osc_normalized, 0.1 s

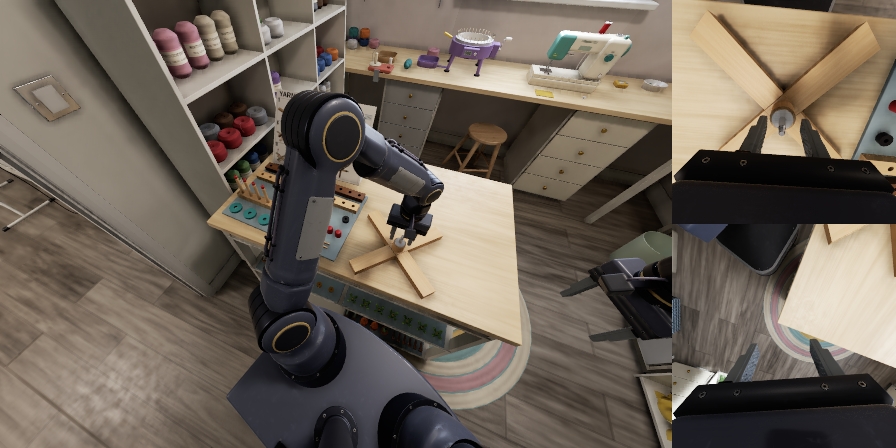R 407 -260 232, 0 0 -100, 75 66 0, 70. L 457 113 80, 0 0 -100, -24 97 0, 45. Base. Head 37 54. Camera 32 44 673, 47 36 -81, 61 -80 0

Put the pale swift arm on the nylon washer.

[0.000, 0.000, 0.000, 0.000, 0.000, 0.000, -0.27, 0.003, 0.071, 0.080, -0.001, 0.002, 0.067, 0.14, 0.000, 0.000, 0.000, 0.000, 0.000]
